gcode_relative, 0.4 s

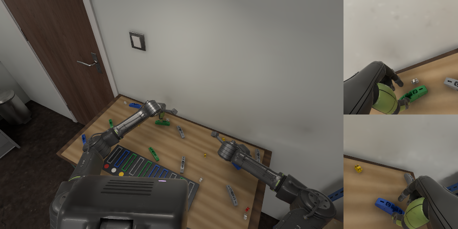R 533 -215 60, 5 -3 -100, 76 -65 6, 15, tips 15 26 124, 15 67 126, 6 44 74, -10 40 66, -21 39 60. L 654 218 71, 5 1 -100, -98 -18 -5, 15, tips 15 -25 125, 15 -68 125, 6 -44 75, -10 -41 66, -21 -39 60. Base. Camera 8 -79 883, 63 23 -74, 33 -94 -1

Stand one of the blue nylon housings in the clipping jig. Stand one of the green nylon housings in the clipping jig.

T1 G91 G1 X0.1 Y-0.7 Z-21.4 A0.0 B0.0 C0.0 S6.8
T1 M100 (thumb) -0.1 6.9 0.1
T1 M100 (index) 0.2 -6.4 0.0
T2 G91 G1 X-1.0 Y2.0 Z-30.0 A0.0 B0.0 C0.0 S7.3
T2 M100 (thumb) -0.3 -6.6 0.2
T2 M100 (index) 0.5 5.2 -0.1
